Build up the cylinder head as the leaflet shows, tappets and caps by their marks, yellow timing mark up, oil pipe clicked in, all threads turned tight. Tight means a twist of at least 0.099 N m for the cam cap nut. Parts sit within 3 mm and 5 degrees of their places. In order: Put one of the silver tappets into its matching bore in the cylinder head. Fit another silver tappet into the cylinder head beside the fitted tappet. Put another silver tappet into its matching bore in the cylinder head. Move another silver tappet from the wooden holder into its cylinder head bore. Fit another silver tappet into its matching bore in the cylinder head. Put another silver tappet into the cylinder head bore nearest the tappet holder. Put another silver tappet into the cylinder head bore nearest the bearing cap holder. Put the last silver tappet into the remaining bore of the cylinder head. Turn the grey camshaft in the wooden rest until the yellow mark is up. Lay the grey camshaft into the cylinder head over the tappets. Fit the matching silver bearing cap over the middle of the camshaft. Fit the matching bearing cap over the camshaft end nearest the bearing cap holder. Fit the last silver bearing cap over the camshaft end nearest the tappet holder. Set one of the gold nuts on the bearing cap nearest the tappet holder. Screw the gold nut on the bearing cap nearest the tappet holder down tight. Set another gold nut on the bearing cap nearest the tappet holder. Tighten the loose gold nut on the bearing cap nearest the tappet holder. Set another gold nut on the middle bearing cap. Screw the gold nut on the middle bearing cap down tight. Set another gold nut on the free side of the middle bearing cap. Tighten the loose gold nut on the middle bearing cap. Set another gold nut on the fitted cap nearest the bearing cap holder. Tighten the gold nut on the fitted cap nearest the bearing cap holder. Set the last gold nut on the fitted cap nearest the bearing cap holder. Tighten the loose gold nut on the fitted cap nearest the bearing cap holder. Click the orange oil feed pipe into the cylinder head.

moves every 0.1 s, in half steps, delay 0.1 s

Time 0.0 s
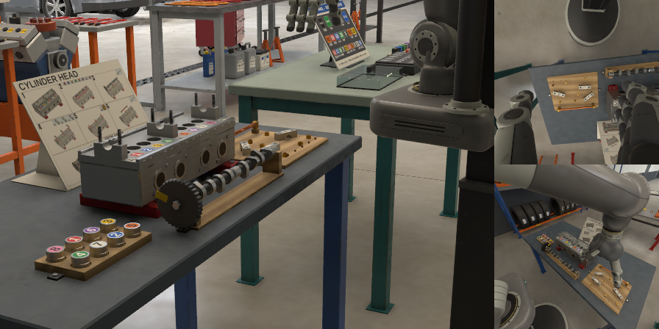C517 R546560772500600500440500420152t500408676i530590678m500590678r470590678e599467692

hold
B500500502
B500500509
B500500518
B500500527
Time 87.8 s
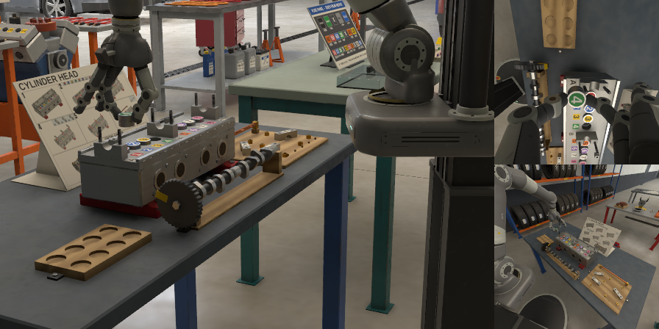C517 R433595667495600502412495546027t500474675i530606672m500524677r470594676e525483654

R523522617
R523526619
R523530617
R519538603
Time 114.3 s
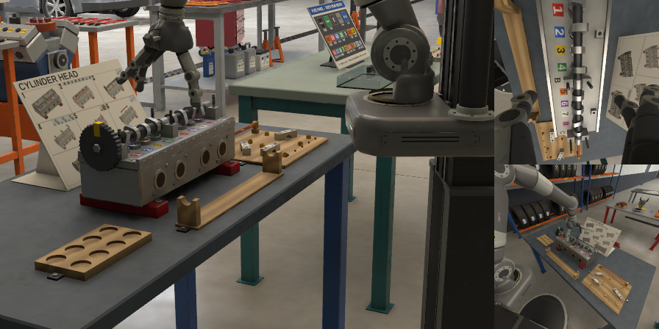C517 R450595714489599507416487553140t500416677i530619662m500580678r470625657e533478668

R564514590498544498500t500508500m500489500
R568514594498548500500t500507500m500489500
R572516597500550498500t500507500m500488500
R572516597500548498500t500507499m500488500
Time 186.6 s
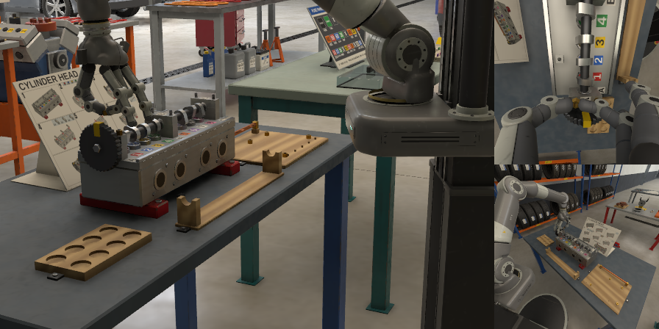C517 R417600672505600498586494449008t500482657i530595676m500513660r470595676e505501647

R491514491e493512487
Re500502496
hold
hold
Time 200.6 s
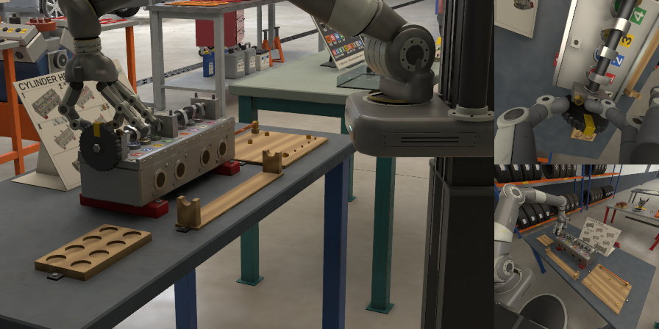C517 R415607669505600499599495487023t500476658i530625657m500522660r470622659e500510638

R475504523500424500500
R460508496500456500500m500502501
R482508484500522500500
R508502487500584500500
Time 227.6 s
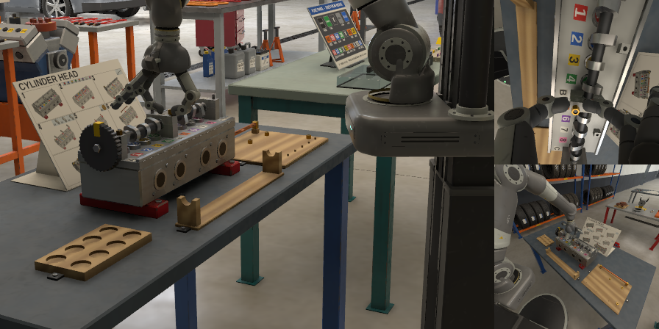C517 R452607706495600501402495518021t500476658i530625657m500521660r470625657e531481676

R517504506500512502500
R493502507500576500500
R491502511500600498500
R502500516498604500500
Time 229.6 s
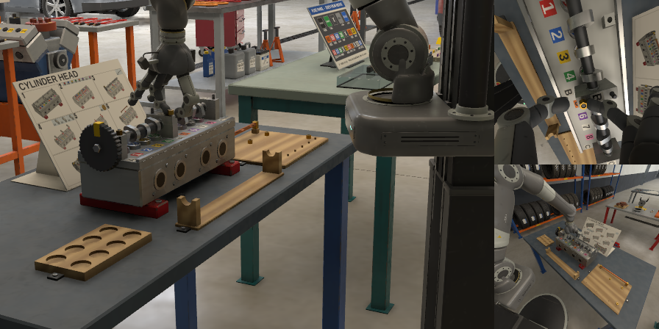C517 R453608708497600505438494578027t500476658i530625657m500526662r470625657e529481671

R504498502500542500500
R482494520500464500500m500493497
R471492523500418500500
R471496493500398500500
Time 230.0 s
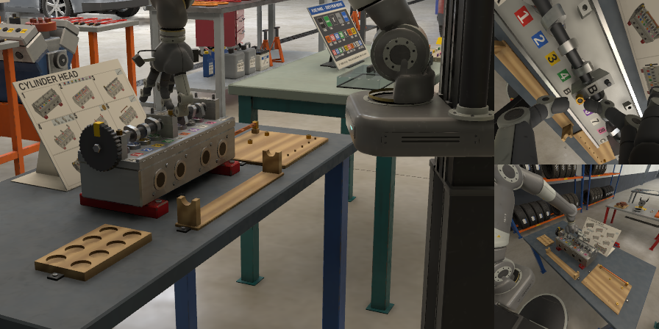C517 R452607711497600504445495583022t500476658i530625657m500521660r470625657e527482670

R475498467500404500500m500501501
R485498474500446500500m500502501
R495500493500484500500
hold
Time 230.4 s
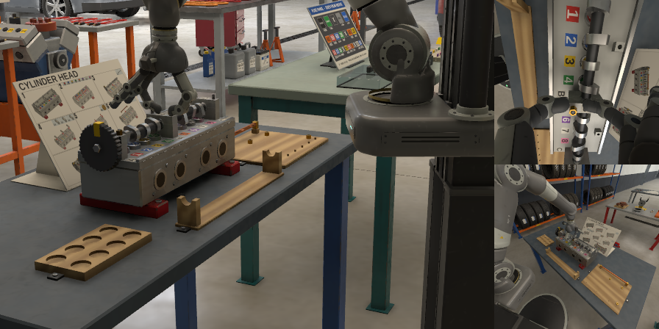C517 R448607706496600502409495542021t500476658i530625657m500521660r470625657e527483674

R502500500
Rm500501500
R502500500500500500500
R518502498500470500500
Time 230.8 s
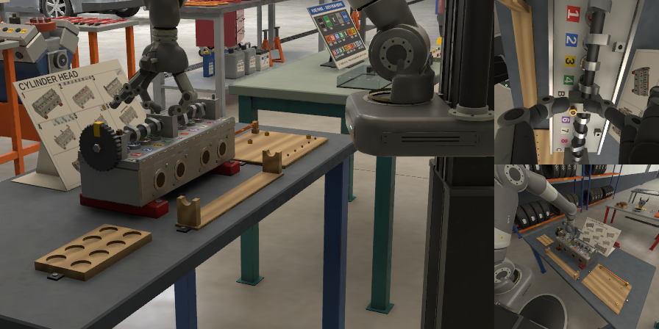C517 R448607706495600502409495542022t500476658i530625657m500521660r470625657e527483674

R543506495500428500500
R542506499500446502500
R513502506500522500500
R489502507500578498500
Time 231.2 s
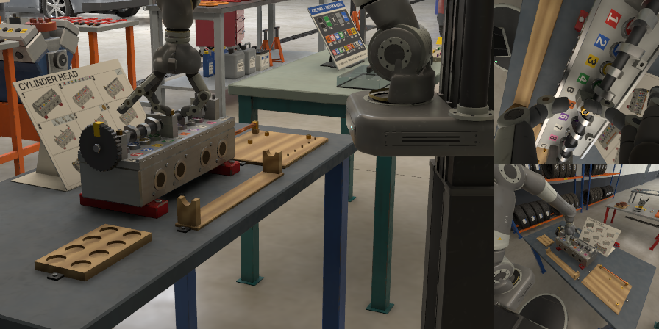C517 R455608706494600501401494513023t500476658i530625657m500522660r470625657e532480677

R491502511500598500500m500499500
R502500516500602500500
R515500512500604500500
R518502498500602500500m500494498
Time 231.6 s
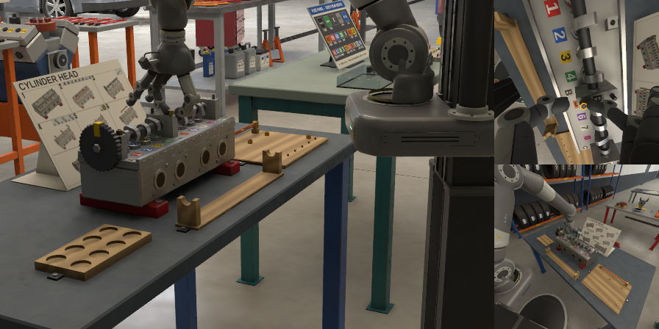C517 R454608708497600504443495582027t500476658i530625657m500527662r470625657e528481670

R506498499m500493498
R484494514500478500500m500493498
R471492527500424500500m500494497
R470494501500400500500m500495498
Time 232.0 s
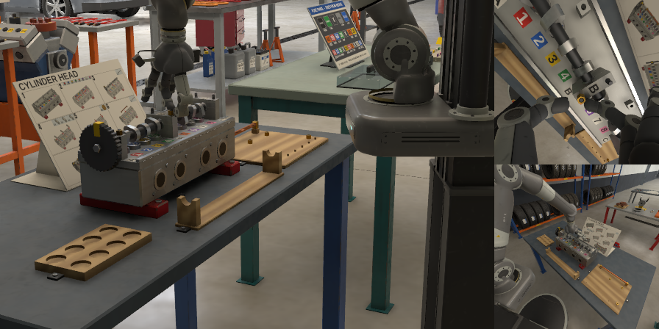C517 R452607710497600504448495585022t500476658i530625657m500521660r470625657e527482670

R477498467500392500500m500501500
R510504467500394500500
R542508487500402500500m500503501
R536506502500462502500
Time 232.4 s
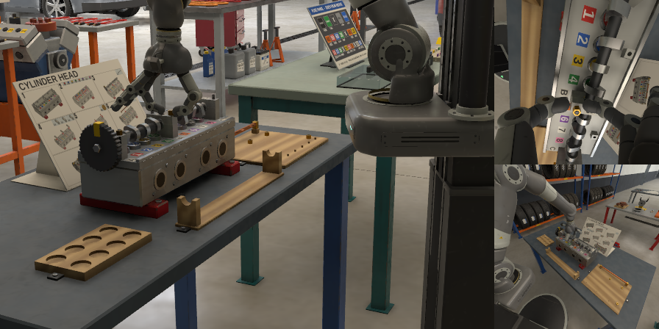C517 R453608706495600501401495511021t500476658i530625657m500521660r470625657e531481676

R505502507500544500500
R489502507500590498500
R494502513500602500500
R506500517500602500500e490504483
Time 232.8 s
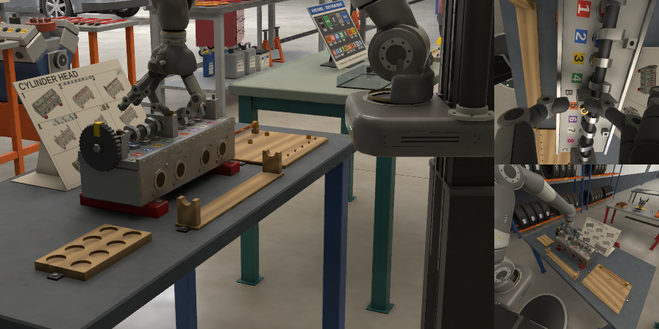C517 R452608706495600503414495551023t500476658i530625657m500523660r470625657e530481674

R517500512500602500500
R518502498498598500500m500494498
R502498502500536500500m500493498
R481494522500458500500m500493498
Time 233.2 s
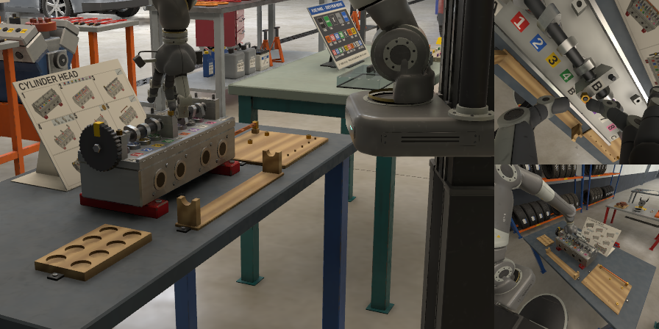C517 R455608708498600505466495594026t500476658i530625657m500525661r470625657e528481669

R470492521500414500500m500494498
R469496490500396500500m500498499
R486500464500392500500m500501500
R521504472502394500500m500502501
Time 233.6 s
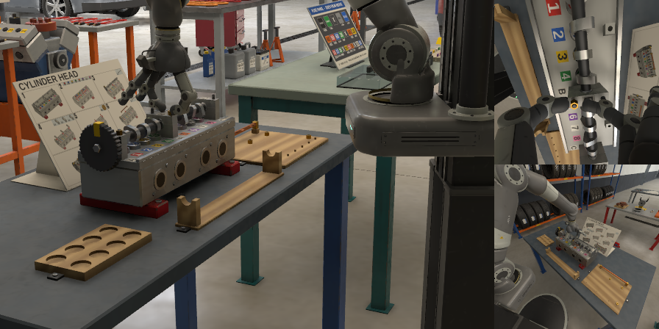C517 R449607707496600502410495543020t500476658i530625657m500520659r470625657e528482675

R545506491500414500500
R528504503498488500500
R497502508500562500500m500501500
R487502511500594500500
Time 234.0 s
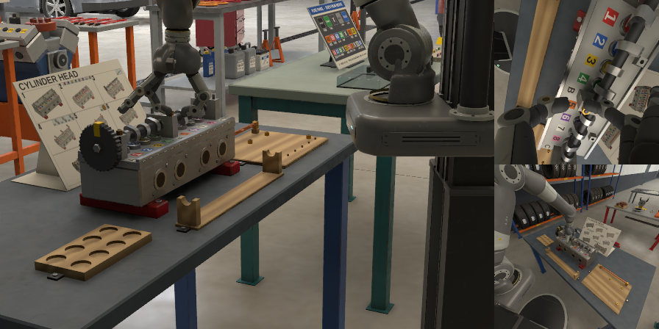C517 R454608706495600501402495522022t500476658i530625657m500521660r470625657e532480677

R498502516500602500500
R510500515500604500500
R519502508500604500500
R514502498500584500500m500494498
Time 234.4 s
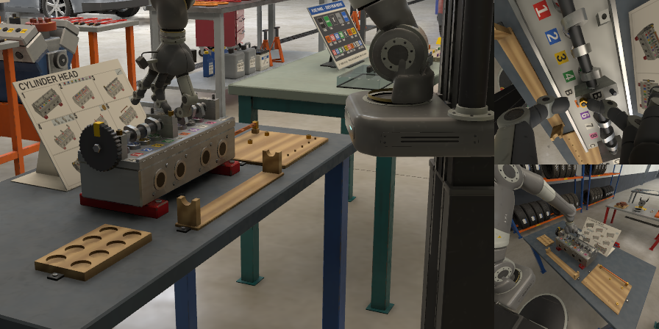C517 R453608708497600504445495583027t500476658i530625657m500527662r470625657e529481671

R495496509500510500500m500494498
R477492526500440500500m500494498
R470494513500408500500m500495498
R470498479500394500500m500499500
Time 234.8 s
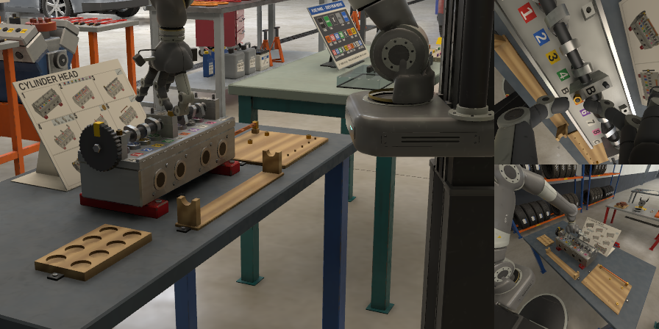C517 R452607711496600504438495579022t500476658i530625657m500521660r470625657e528482672

R494502463500392500500m500501501
R533506477500398500500m500502501
R545506497500432500500
R519502506500512500500
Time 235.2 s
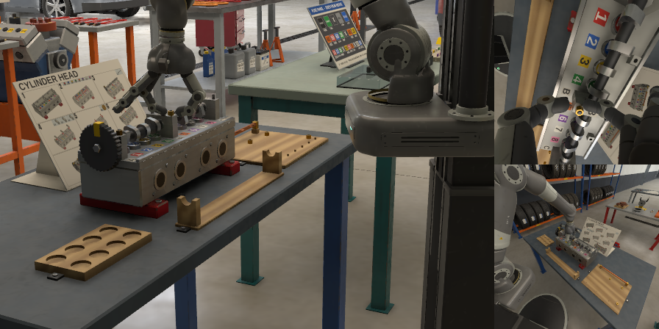C517 R453608706495600501401495512022t500476658i530625657m500521660r470625657e531481677

R491502507500576500500
R490502513500598500500
R502502518500604500500
R513502513500604498500
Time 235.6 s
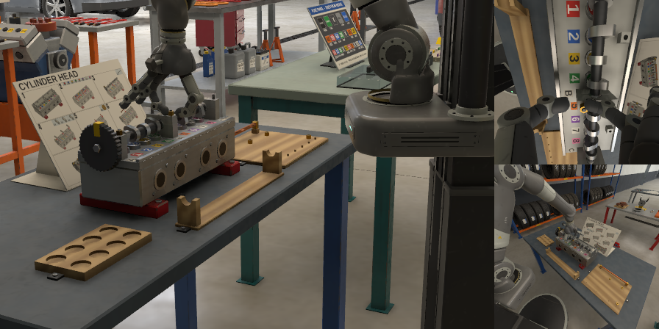C517 R452608707495600503420494560025t500476658i530625657m500525661r470625657e530481674

R518502498498602500500
R508500497500564500500m500494498
R490494513500488500500m500493498
R475492529500430500500m500494498
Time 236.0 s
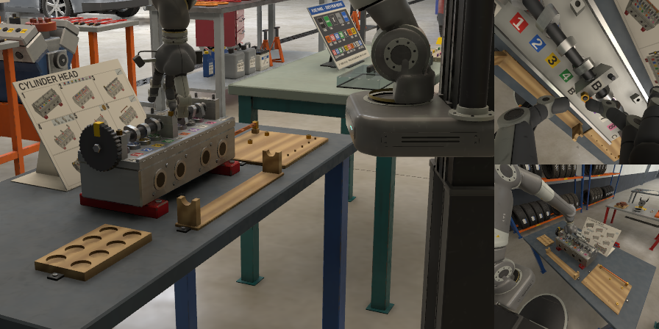C517 R455608708498600505462495592025t500476658i530624657m500524661r470625657e528481669

R478496520500410500500m500496498
R490500499500406500500m500501500
R497500490500406500500
R500500496500408500500
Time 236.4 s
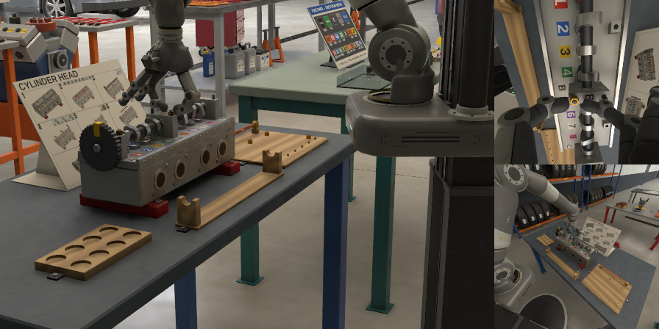C517 R450607711496600502412495547021t500476658i530625657m500520659r470625657e528482675

R500506500500408500500
R500508500500412500500
R500506498500444500500
R500502500500480500500
